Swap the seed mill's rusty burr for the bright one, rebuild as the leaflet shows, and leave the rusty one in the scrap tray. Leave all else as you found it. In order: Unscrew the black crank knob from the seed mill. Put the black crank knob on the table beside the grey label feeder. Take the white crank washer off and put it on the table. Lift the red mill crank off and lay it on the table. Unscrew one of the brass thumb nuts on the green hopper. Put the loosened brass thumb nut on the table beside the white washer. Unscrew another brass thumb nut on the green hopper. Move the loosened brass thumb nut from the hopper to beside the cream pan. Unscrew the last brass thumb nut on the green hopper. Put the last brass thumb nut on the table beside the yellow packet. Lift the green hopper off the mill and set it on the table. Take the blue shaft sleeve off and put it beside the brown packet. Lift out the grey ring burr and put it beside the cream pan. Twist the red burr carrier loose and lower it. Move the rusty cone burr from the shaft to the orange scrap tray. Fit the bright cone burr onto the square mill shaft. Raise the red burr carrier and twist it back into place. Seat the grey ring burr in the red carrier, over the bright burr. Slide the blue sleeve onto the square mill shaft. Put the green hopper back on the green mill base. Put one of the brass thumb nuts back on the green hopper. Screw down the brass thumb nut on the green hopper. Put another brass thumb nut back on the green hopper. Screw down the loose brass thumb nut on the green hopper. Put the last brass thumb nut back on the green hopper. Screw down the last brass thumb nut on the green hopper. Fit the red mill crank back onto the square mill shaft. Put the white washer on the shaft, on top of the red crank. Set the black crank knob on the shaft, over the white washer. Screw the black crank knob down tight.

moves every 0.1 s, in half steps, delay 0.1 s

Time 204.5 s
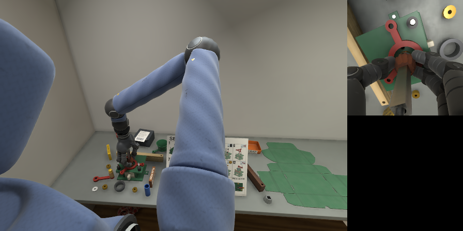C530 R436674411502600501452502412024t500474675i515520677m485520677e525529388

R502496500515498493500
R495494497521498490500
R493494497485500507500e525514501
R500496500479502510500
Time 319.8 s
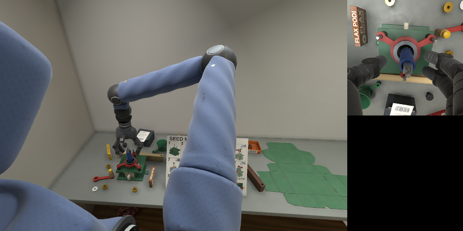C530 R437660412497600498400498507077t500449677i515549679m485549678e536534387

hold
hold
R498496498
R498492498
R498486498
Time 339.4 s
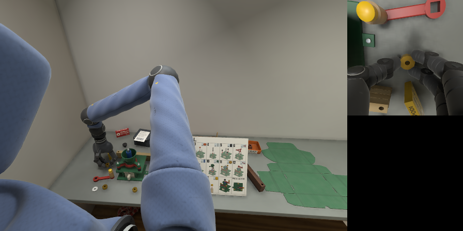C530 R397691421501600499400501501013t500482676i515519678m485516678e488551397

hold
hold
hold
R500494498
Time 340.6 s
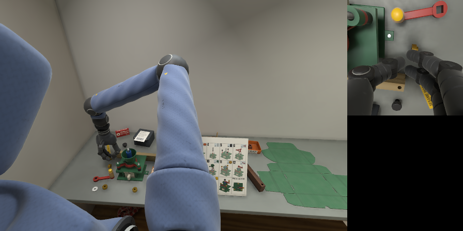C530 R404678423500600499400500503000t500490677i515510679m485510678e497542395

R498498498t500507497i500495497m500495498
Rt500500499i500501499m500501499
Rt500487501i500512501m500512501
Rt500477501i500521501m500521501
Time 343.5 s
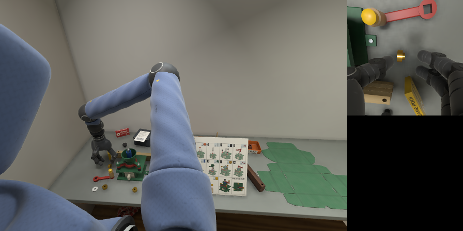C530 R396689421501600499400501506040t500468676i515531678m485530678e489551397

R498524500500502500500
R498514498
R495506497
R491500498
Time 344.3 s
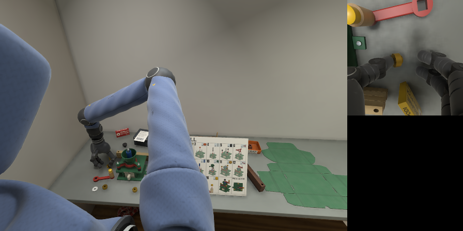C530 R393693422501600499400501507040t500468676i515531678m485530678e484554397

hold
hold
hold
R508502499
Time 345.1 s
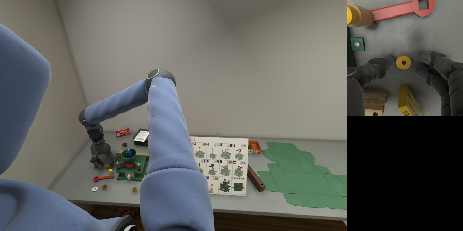C530 R393695422500600499400501507039t500468676i515531678m485530678e485556398

hold
Rt500504500i500496500m500496500
Rt500505500i500495500m500495500
hold
Rt500505500i500495500m500495500
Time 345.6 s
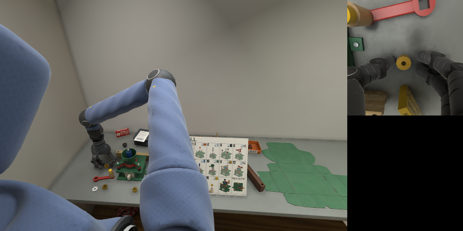C530 R393695422500600499400500507033t500472676i515527678m485527678e485556398

Rt500505500i500495500m500495500
Ri500495500m500495500
Rt500505500i500495500m500495500
Rt500505500i500495500m500495500
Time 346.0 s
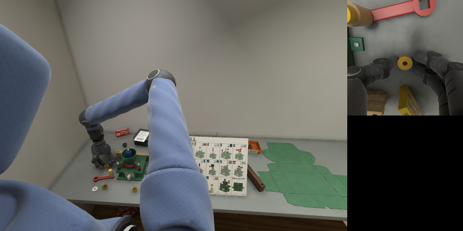C530 R394695422500600499400501507023t500476676i515522678m485522678e485556398

Rt500505500i500495500m500495500
Rt500505500i500495500m500495500
Rt500500499i500499500m500495500
Rt500503499i500498499m500498499
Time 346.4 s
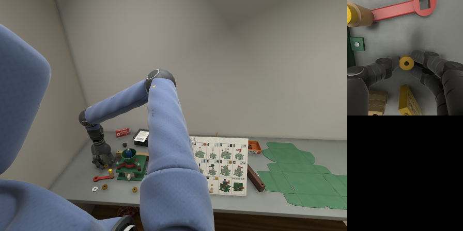C530 R394695422501600499400501507016t500479677i515518678m485518678e485556398

Rt500508497i500495498m500496498
Rt500513495i500492497m500494497
Rt500513495m500493497
R498496498i500491497m500492497
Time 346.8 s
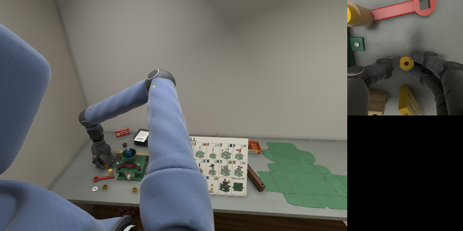C530 R394695422501600499400501507014t500481676i515518678m485517678e485556398

R500490498t500511496
R500482498
R500474498e499482496
R500472498
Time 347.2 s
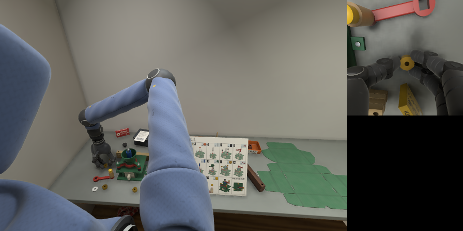C530 R394693422501600499400501507013t500481676i515518678m485517678e485553397

R500476498
R500486498
hold
hold
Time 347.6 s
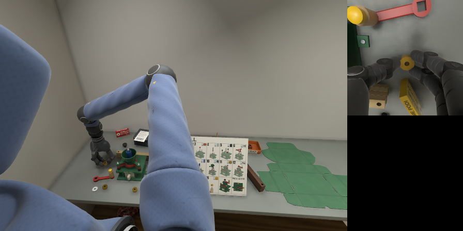C530 R394689422501600499400501507013t500481676i515518678m485517678e486551397

R506488499
R514476499500502500500
R527462503
R538448505500502500500
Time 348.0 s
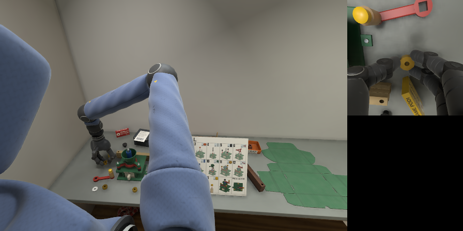C530 R396686422501600499400501508013t500481676i515518678m485517678e490548397

R548432507500502500500e551454490
R556422508500502500500e558444485
R562418507500504500500e562446482
R567418508e565448480
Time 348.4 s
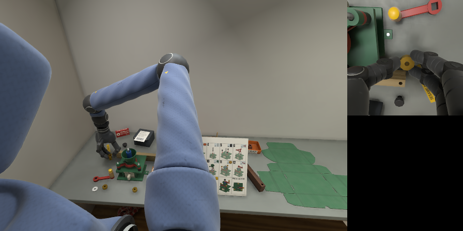C530 R407671424500600500400500510013t500481676i515518678m485517678e503536393

R569422509498502498500e565450478
R574430513498504498500e567458477
R580450511e569470479
R580472511500502498500e566482482
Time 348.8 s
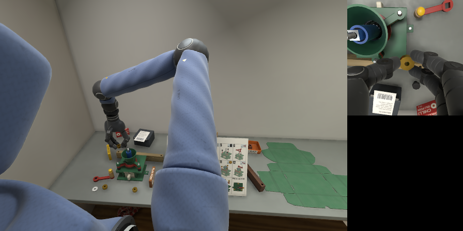C530 R424655427500600499401500512013t500481676i515518678m485517678e519526388

R565500508500502498500e550504493
R542524506500502498500e531518502
R519538505e512524508
R506538501e502526512
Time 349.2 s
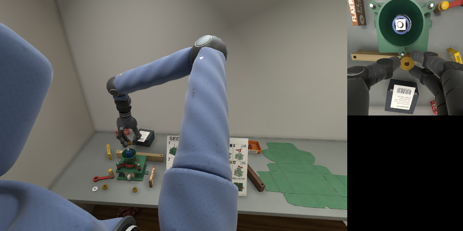C530 R437657428500600499401500513013t500481676i515518678m485517678e527528387

R500528498e500522510
R500518498e499514506
hold
R497500496
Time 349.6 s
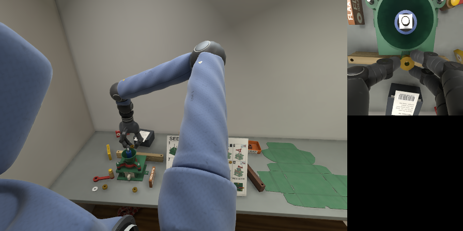C530 R437663429501600499401501514013t500481676i515518678m485517678e527531388

hold
hold
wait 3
R496498499
hold
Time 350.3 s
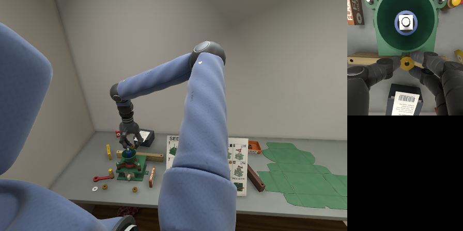C530 R437663428501600499401501514013t500481676i515518678m485517678e527531388

hold
hold
R500502500
R500508500
R500510498
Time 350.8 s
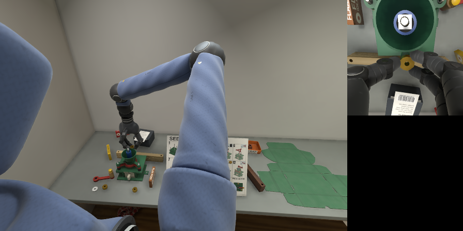C530 R437664429501600499401501514013t500481676i515518678m485517678e527531389

R498510498
R498506498
R498504498
hold
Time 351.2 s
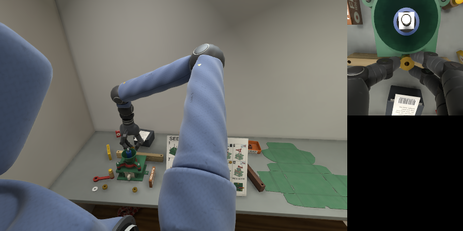C530 R437666429501600499401501514013t500481676i515518678m485517678e527533389

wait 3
Rt500505499i500496499m500496499
Rt500501500i500500501m500500501
Rt500499500i500502500m500502500
Rt500498500i500503500m500503500
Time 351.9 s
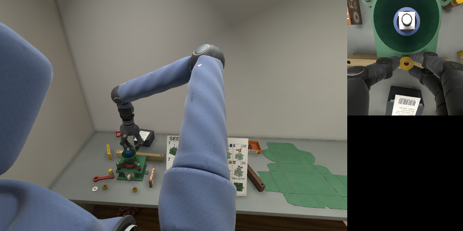C530 R437667429501600499401501514015t500480677i515518678m485517678e527533389

Rt500497499i500504499m500504499
Rt500495499i500506500m500506500
Rt500495499
Rt500497500
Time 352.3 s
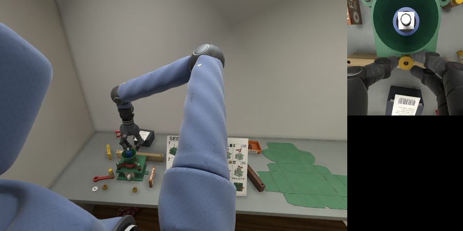C530 R437667429501600499401501514024t500475676i515522678m485522678e527533389

hold
Ri500501500m500501500
R498502498
R496506499
R494506511
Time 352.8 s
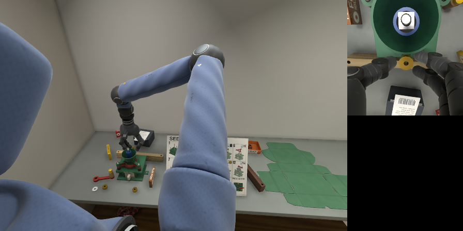C530 R437667429501600499401501514029t500473676i515525678m485525678e526534390

R498502533
R491500536
R473498519e473506507
R470498491e480502504
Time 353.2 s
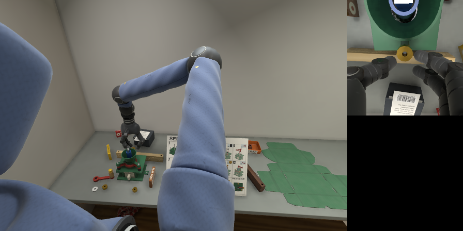C530 R436668435501600499401501514029t500473676i515525678m485525678e522535391

R485496464e502500500
R492498447e514500497
R483500434t500505499e510504500
R494498448t500510498e516502499
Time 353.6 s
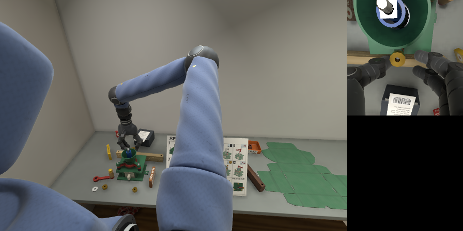C530 R434668428501600499401501513036t500466678i515525678m485525678e523534390

R527498472t500510498e537498493
R545500502t500506499e543502492
R534500530t500502500e524508498
R517498546t500498500e500506502
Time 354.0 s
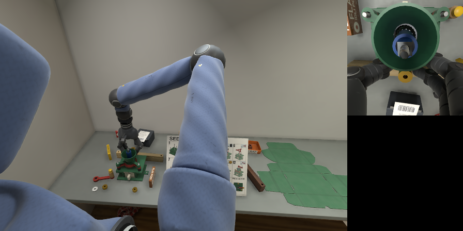C530 R438668424500600499401500513028t500477676i515525678m485529679e529534389

R505498548t500497501m500494499e489506504
R483498542m500494499e475508509
R458498528i500494499m500498500e456514514
R456498502e463506509
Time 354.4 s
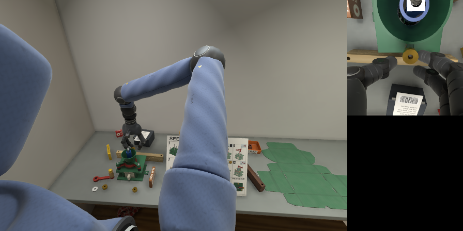C530 R438668434500600499401501513029t500474677i515527678m485525678e524535391

R474498468i500499500m500501500e490500502
R488496449e512500498
R484498436500500502500e508500499
R496498446t500509497
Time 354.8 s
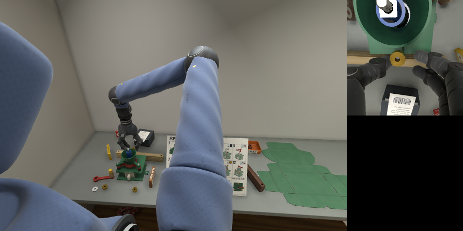C530 R434668428501600499401501513036t500466679i515525678m485525678e523534390

R527498470t500509497
R543500502
R535500532t500502500
R517498546t500499501
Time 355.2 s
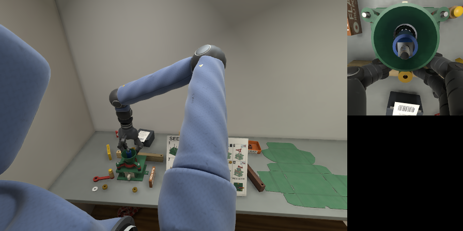C530 R438668424500600500401500513029t500475676i515525678m485529679e530534389

R505498548t500498501m500494499
R483498540m500494499e469504508
R458500528m500498499e449504512
R454498503i500496499
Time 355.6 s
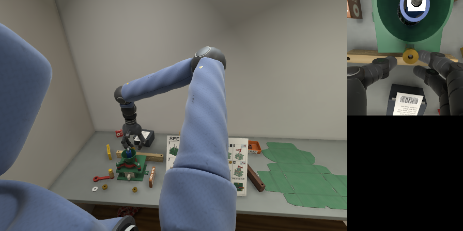C530 R437668434500600499401500513029t500474676i515527679m485525678e524535391

R474498468m500501500
R490496449i500499500
R486498436t500505499
R494498446t500510498
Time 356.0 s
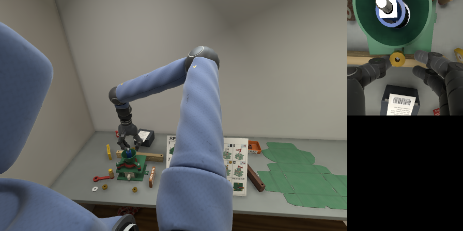C530 R434668428501600499401501513036t500466678i515525678m485525678e524535391

R525498471t500509498e533496492
R543500502
R534498530t500501500
R517498546t500499500m500499500
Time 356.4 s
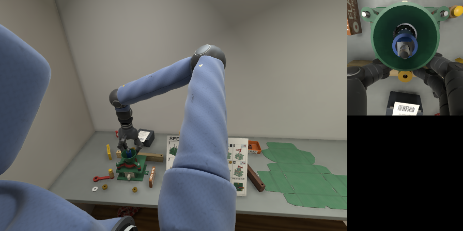C530 R438668424500600500401500513028t500476676i515525678m485529679e530534389

R505500550m500494499
R485500539t500498500m500494499
R458498528m500498499e452508513
R453496501e457504510
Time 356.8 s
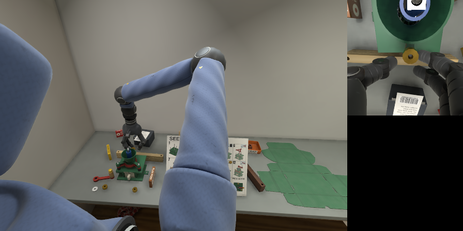C530 R438669434500600499401500514029t500474676i515527679m485525678e524536391

R474496468m500501500e488500502
R495498460e508500499
Rt500505499
Rt500508499
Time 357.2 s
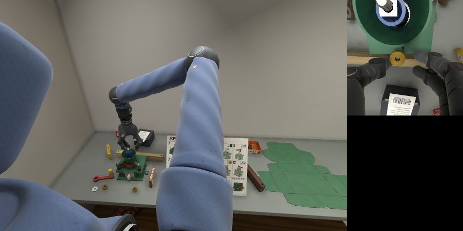C530 R434668430501600499401501513035t500467678i515525678m485525678e523534391

R491498496t500510498
Rt500512498
R489498484t500513497
R481498463t500515497
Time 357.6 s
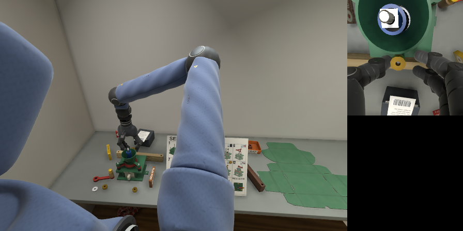C530 R434668429501600499401501514036t500466678i515525678m485525678e523534391

R494498456t500516496
R527498470t500515496
R543498500t500508497
R534498530t500503499e518502497
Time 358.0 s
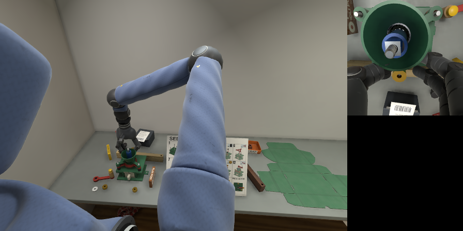C530 R437668423500600500401501513021t500481675i515525678m485525678e529535389

R517500546t500494502e496502501
R505500550t500491503m500493499
R483498540i500499499
R458496528i500495498m500498500
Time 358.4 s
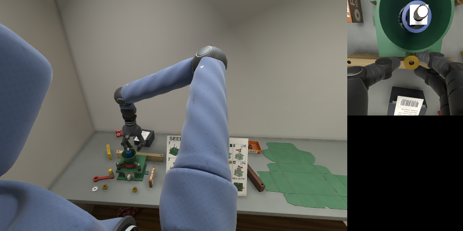C530 R439669432500600499401500513028t500477676i515529679m485525678e527535390

R456498502t500498500i500496499
R474498470i500499500m500501500
R490498449e506498499
R485498434e506498499
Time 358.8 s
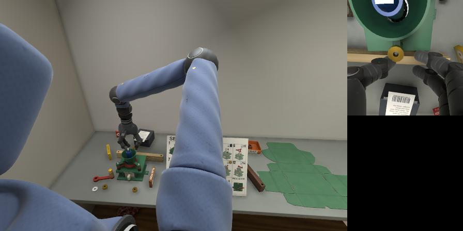C530 R434669432501600499401501514035t500467678i515525678m485525678e524535391

R494496446t500509498e512500498
R527498470t500509498e535502493
R543500502e541502492
R535500532t500502500e522502496
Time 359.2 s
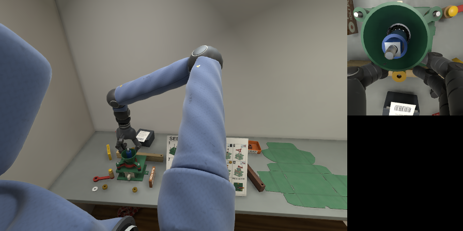C530 R437668423501600500401501513028t500474676i515525678m485525678e529534389

R517498546t500499500
R505498548m500494499
R483498540m500494499
R459500530i500495499m500498500
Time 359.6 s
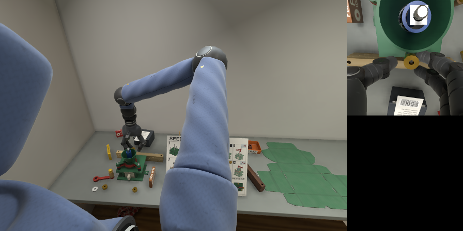C530 R439668432500600499401500513030t500474676i515529679m485526678e527535390

R456498502i500496499
R476498468i500499500m500501500
R490496447e506496497
R483498434e504494497
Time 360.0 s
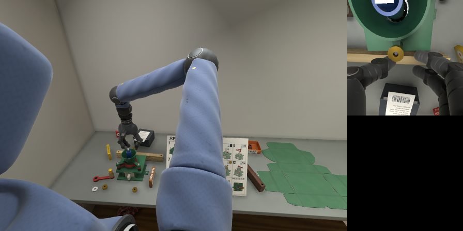C530 R434669431501600499401501514034t500468678i515525678m485525678e524535391

R494496446t500509499e512500498
R527498470t500509499e537500493
R543500502
R535500532t500501500
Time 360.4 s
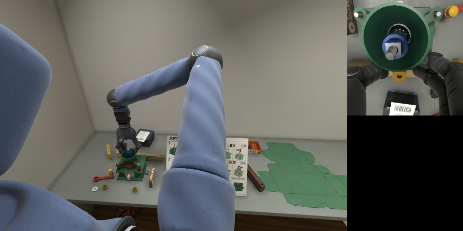C530 R437669423500600500401500513027t500475677i515525678m485525678e529534389

R517500546t500499500
R505498548t500498500m500494499
R483498540m500494499
R458500528i500494499m500498500
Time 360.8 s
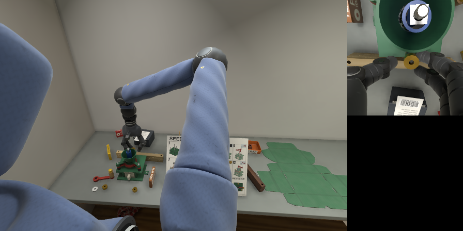C530 R439669432500600499401500513031t500474677i515530679m485526678e527536390

R456498502i500496499e457504510
R476496468i500499500m500501500e486496501
R490496449e508500499
R483498434e506500499
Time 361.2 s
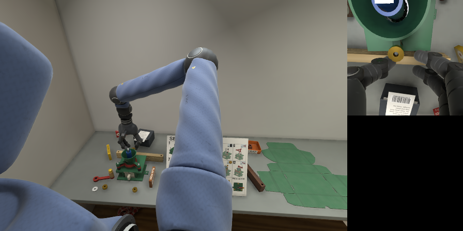C530 R434669431501600499401501514035t500467678i515525678m485525678e524535391

R494498446t500509498
R527498470t500509498
R543500502
R535498532t500501500
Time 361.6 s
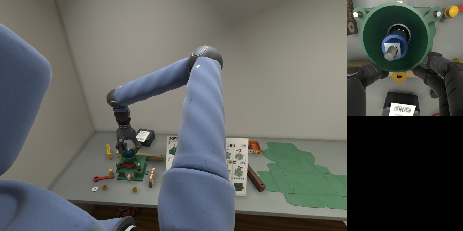C530 R437669423501600500401501513028t500475676i515525678m485525678e529535389

R515498546t500499500
R505500548t500498500m500494498
R485500539m500494498e471504507
R458498528i500495498m500498499
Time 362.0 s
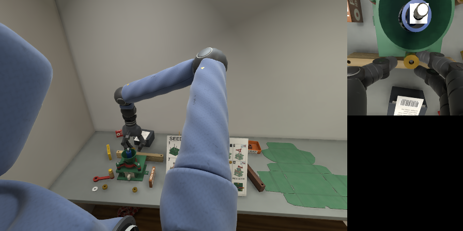C530 R439669432500600499401500513031t500474676i515530680m485526678e527536390

R454496515i500496498
R474496503i500499499
R494496499
Rm500501501
